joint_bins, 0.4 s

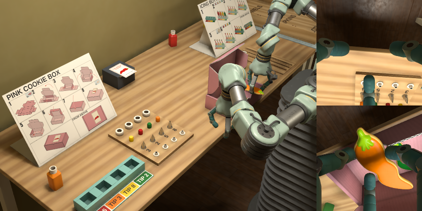R joints 114 4 -108 118 -102 79 -130, 354 43 109, 8 0 -100, 81 59 6, 44, tips 0 -29 146, 28 16 147, -24 15 146. L joints 92 91 -77 135 -123 126 127, 279 411 139, 0 0 -100, -59 81 0, 59, tips 0 38 139, 32 -19 139, -32 -19 139. Torso joints 308. Base. Camera -294 1496 1123, 52 -62 -59, -77 -64 1

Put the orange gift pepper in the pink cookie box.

115 117 117 79 132 126 90 51 128 128 128 128 128 128 128 128 128 128 128 128 128 128 128 128 106 128 128 128 128 128 128 128 128 128 128 128 128 128
